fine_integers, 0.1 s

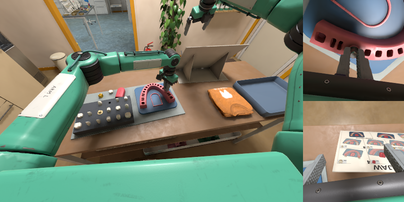R 821 -308 341, 42 -4 -91, 23 -96 15, 110. L 602 -132 82, 0 0 -100, 81 58 0, 13. Base. Camera 132 -6 550, 62 -4 -78, -6 -100 0
82066,-30822,34118,29480,3884,6454,11000,60238,-13218,8248,14344,27913,-36,1252,0,0,0

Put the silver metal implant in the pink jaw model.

82076,-30843,34106,29471,3886,6448,11000,60238,-13302,8243,14345,27924,-27,2605,4,-5,1
